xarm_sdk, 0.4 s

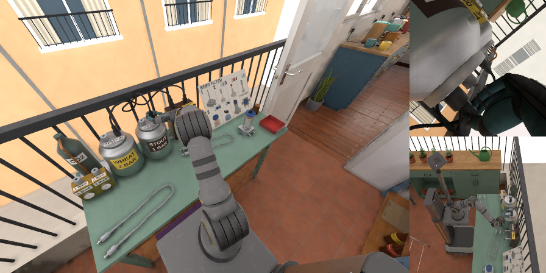R 640 -47 1020, 99 17 1, -17 99 0, 10, tips 13 28 104, 17 51 105, 4 50 105. Base. Camera 2 110 1490, 54 -42 -73, -61 -79 0
arm.set_servo_cartesian([639.9, -47.4, 1020.4, 30.3, 89.5, 40.2])
arm.set_gripper_position(104)
arm.move_thumb(13.4, 28.2, 103.7)
arm.move_index(17.3, 51.4, 105.0)
arm.move_middle(4.1, 49.8, 104.7)
base.move(0.0, 0.0, 0.0)

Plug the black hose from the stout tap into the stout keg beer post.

arm.set_servo_cartesian([640.0, -46.2, 1019.6, 71.6, 89.8, 81.5])
arm.set_gripper_position(137)
arm.move_thumb(13.5, 26.8, 103.9)
arm.move_index(17.7, 53.4, 105.3)
arm.move_middle(4.0, 50.8, 104.8)
